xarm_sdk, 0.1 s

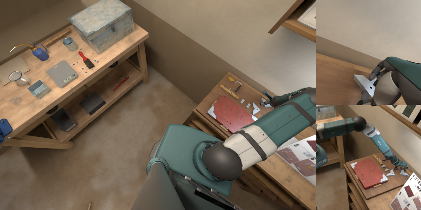R 631 -375 50, 12 10 -99, 69 -73 1, 19, tips 17 23 106, 17 71 108, 6 43 74. Camera -9 195 907, 33 15 -93, 41 -91 0
arm.set_servo_cartesian([631.5, -375.2, 49.7, 179.3, -8.8, 43.6])
arm.set_gripper_position(168)
arm.move_thumb(17.3, 23.2, 106.2)
arm.move_index(16.7, 70.8, 108.0)
arm.move_middle(6.4, 43.5, 74.2)

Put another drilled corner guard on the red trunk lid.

arm.set_servo_cartesian([646.6, -382.7, 44.8, 179.4, -15.7, 35.1])
arm.move_index(16.3, 70.7, 108.0)
arm.move_middle(6.4, 43.5, 74.3)
